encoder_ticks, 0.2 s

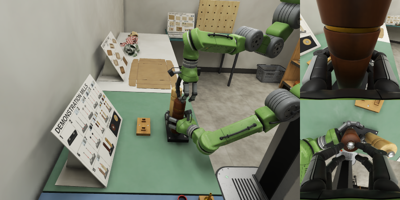R joints -26 34 60 6 43 -124 145, 593 51 1026, 0 0 -100, 24 -97 0, 27, tips 19 -21 146, 18 22 147, -18 21 146, -18 -21 146. L joints 5 11 36 15 118 -79 -5, 632 13 900, 46 -88 -10, -89 -46 0, 24, tips 18 20 147, 18 -20 146, -18 -20 146, -18 20 146. Torso joints 766. Base. Camera 787 821 1480, -4 -85 -52, -100 2 5
1754,2433,2732,2119,2542,636,3698,27,19,-21,146,18,22,147,-18,21,146,-18,-21,146,2103,2179,2457,2220,3389,1145,1992,24,18,20,147,18,-20,146,-18,-20,146,-18,20,146,766,0,0,2048

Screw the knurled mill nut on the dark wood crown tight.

1766,2426,2684,2210,2582,575,3389,27,19,-21,146,18,22,147,-18,21,146,-18,-21,146,2103,2174,2473,2208,3389,1144,1992,24,18,20,146,18,-20,146,-18,-20,146,-18,20,146,764,0,0,2048
